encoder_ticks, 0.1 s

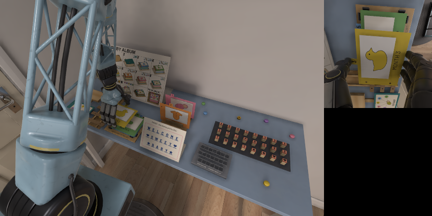R joints 9 35 35 127 -40 30 -117, 531 175 873, -1 0 -100, -100 10 1, 143, tips 0 -85 176, 30 81 178, 0 81 178, -30 80 178. Torso joints 506. Base. Camera 51 -281 1540, 63 26 -73, 34 -94 -4
2155,2446,2445,3495,1588,2389,712,143,0,-85,176,30,81,178,0,81,178,-30,80,178,506,0,0,2048

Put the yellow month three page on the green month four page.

2216,2437,2441,3524,1577,2374,667,128,0,-81,178,30,79,179,0,79,179,-30,76,179,506,0,0,2048
